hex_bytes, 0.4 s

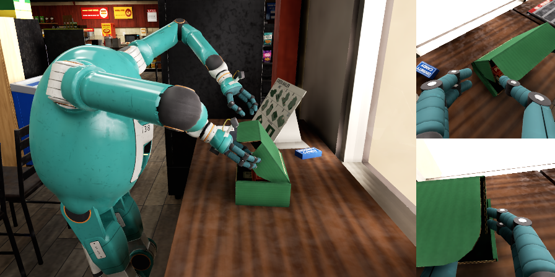R 136 381 916, 84 53 -10, -13 2 -99, 0, tips 0 -6 145, 12 8 146, -12 8 146. L 143 294 1189, 51 69 -51, -71 1 -70, 46, tips 0 32 145, 12 -31 146, -12 -31 147. Base. Camera 527, 0 32 95, 100 1 0

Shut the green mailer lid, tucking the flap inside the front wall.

800800800800800800FFF8008008008008008008008008009327CF806639759984A1B800800800800800800800800800800800800
